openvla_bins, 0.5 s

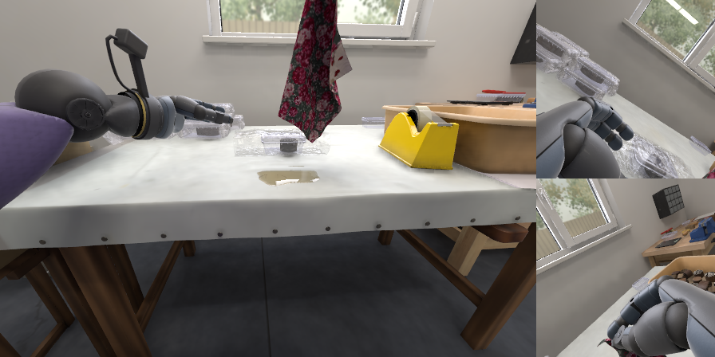R 81 -331 304, -47 9 88, 86 -20 48, 0, tips 18 39 106, 26 42 108, 7 42 108. L -88 -115 364, 88 6 46, 41 37 -83, 47, tips 17 -9 106, 26 -71 107, 7 -71 107. Head -5 23. Camera 910, 0 -92 -40

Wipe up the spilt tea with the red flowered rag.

122 123 132 128 155 140 0 128 128 128 128 128 128 128 128 128 134 120 125 145 141 90 150 128 129 128 128 127 128 128 127 128 128 128
